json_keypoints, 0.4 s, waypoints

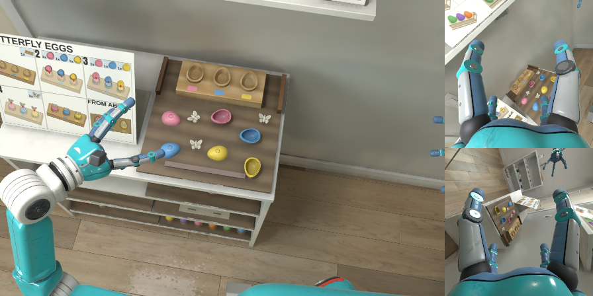R 425 -190 382, -9 95 -29, 90 20 38, 126, tips 0 -73 123, 72 0 123, 0 72 123, -72 0 123. L 363 433 482, 72 -66 -23, -61 -75 23, 126, tips 0 73 123, 73 0 123, 0 -73 123, -73 0 123. Base. Camera 31 248 1221, 40 2 -92, 10 -100 1
{"right": {"points": [435.3, -304.1, 417.3, 359.1, -204.4, 354.0, 490.8, -175.2, 410.1], "thumb": [0.0, -72.5, 123.2], "index": [72.4, 0.0, 123.3], "middle": [0.0, 72.4, 123.3], "ring": [-72.4, 0.0, 123.3]}, "left": {"points": [277.1, 511.6, 510.4, 318.4, 377.8, 499.5, 408.0, 488.0, 465.2], "thumb": [0.0, 72.7, 123.1], "index": [72.8, 0.0, 123.1], "middle": [0.0, -72.8, 123.1], "ring": [-72.8, 0.0, 123.1]}, "base": [0.0, 0.0, 0.000]}

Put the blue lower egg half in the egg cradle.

{"right": {"points": [435.6, -304.0, 417.4, 359.3, -204.4, 354.3, 491.0, -175.1, 410.3]}, "left": {"points": [277.6, 512.1, 510.5, 318.8, 378.3, 499.5, 408.4, 488.4, 465.2]}, "base": [93.5, -0.1, -0.163]}
